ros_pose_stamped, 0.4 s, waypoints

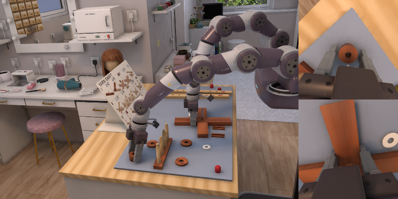R 439 21 26, 0 1 -100, 11 -99 -1, 49. L 646 359 30, 20 17 -97, 64 -77 0, 54. Base. Camera 269 1273 703, 28 -88 -40, -96 -27 -8
right_pose: {position: {x: 0.4390, y: 0.0211, z: 0.0259}, orientation: {x: -0.998, y: -0.056, z: -0.003, w: 0.003}}
right_gripper: {position: 0.0494}
left_pose: {position: {x: 0.6461, y: 0.3586, z: 0.0302}, orientation: {x: -0.932, y: -0.337, z: -0.124, w: 0.046}}
left_gripper: {position: 0.0540}
base: {forward: 0.0000, left: 0.0000, turn_left: 0.000}

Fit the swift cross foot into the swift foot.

right_pose: {position: {x: 0.4386, y: 0.0211, z: 0.0260}, orientation: {x: -0.998, y: -0.056, z: -0.002, w: 0.003}}
right_gripper: {position: 0.0614}
left_pose: {position: {x: 0.6459, y: 0.3581, z: 0.0306}, orientation: {x: -0.932, y: -0.337, z: -0.124, w: 0.046}}
left_gripper: {position: 0.0140}
base: {forward: 0.0000, left: 0.0001, turn_left: 0.001}
